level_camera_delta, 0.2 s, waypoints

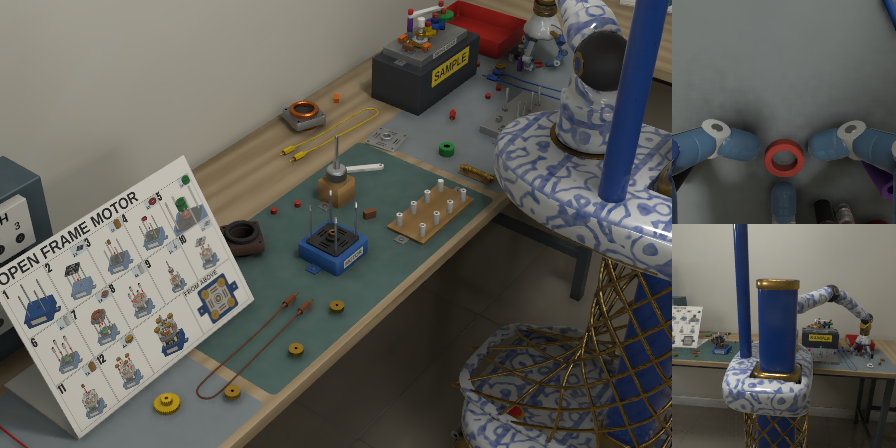R 517 1257 2284, -1 100 0, -99 -1 15, 38, tips 0 -27 132, 23 13 132, -23 13 133. Base. Camera 1257, 0 61 79, 100 0 0

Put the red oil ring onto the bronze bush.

R500500500500500500498t500502501i498500500m501499500 B500500500
